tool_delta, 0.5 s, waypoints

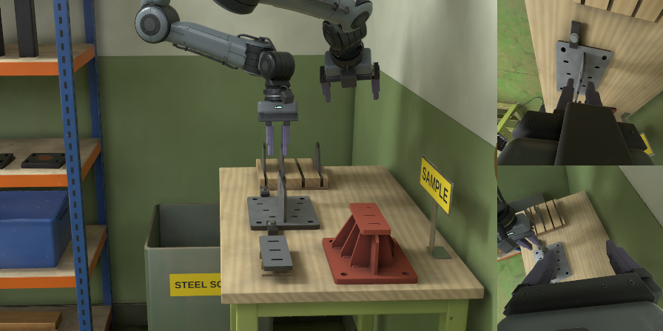R 229 282 1480, 20 74 65, 98 -10 -18, 94. L 73 451 1609, 1 98 -20, 100 0 5, 25. Base. Camera 594, 0 29 96, 100 0 0

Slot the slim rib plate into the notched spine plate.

R500500500 L687485460501547500500 B500500500
